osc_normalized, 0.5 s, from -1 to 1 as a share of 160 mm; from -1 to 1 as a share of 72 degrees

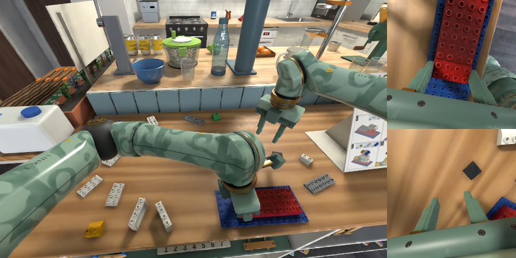R 611 -162 87, 0 1 -100, -58 -81 0, 45. L 400 -82 31, 8 -27 -96, -97 -23 -1, 62. Base. Head 10 42. Camera 213 15 437, 73 13 -67, 17 -98 0

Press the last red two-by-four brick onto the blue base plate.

[-0.001, 0.000, 0.002, 0.000, 0.000, 0.000, 0.17, -0.001, 0.000, -0.076, 0.000, 0.000, 0.000, 0.05, 0.000, 0.000, 0.000, 0.000, 0.000]
